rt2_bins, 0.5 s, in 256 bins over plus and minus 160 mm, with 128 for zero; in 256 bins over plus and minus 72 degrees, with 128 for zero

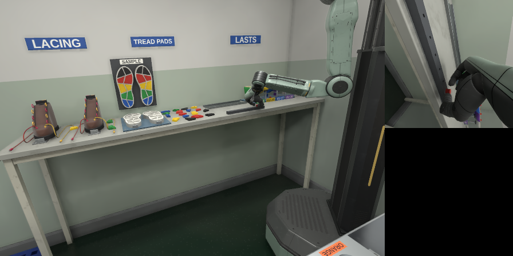R 387 -191 844, -37 -55 -75, 79 -61 5, 12, tips 22 34 129, 24 78 131, 8 52 89, -13 48 79. Base. Camera 292 1085 1111, 38 -87 -31, -92 -38 -7

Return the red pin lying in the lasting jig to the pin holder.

0 128 127 146 129 127 126 230 128 128 128 128 128 128 128 128 128 128 128 128 128 128 128
